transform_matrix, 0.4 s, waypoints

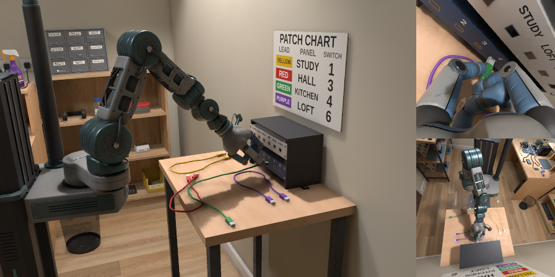R 618 -19 911, 68 -1 -73, 7 -99 8, 8, tips 0 -11 158, -14 0 130, 0 16 160, 23 0 97. Base. Camera 234 -1149 1372, 18 94 -30, 98 -20 -4
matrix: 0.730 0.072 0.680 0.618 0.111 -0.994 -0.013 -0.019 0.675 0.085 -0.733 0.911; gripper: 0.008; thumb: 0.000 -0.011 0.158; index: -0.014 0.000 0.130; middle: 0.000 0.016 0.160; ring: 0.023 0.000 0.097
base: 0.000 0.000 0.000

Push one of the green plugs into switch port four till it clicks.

matrix: 0.728 0.011 0.686 0.615 0.055 -0.998 -0.043 -0.019 0.684 0.069 -0.727 0.911; gripper: 0.000; thumb: 0.000 -0.003 0.154; index: -0.018 0.000 0.127; middle: 0.000 0.000 0.153; ring: 0.024 0.000 0.098
